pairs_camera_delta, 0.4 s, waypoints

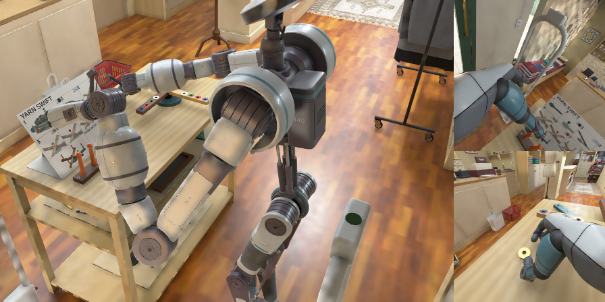R -543 -260 2235, -53 57 62, 22 -62 76, 28, tips 24 25 133, 25 92 135, 8 54 93. L -543 -113 1456, -40 1 91, 84 -39 38, 119, tips 21 14 152, 30 -130 154, 6 -130 154. Base. Camera 1182, 1 -80 -61

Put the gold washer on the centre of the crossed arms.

R: position x=-22 y=+19 z=+22 rotation rx=+0.1 ry=-0.3 rz=-0.2 thumb thumb_x=+0 thumb_y=+0 thumb_z=+0 index index_x=+0 index_y=-1 index_z=+0 middle middle_x=+0 middle_y=+0 middle_z=+1 | L: position x=+0 y=+0 z=+0 thumb thumb_x=+0 thumb_y=+0 thumb_z=+0 index index_x=+0 index_y=+0 index_z=+0 middle middle_x=+0 middle_y=+0 middle_z=+0
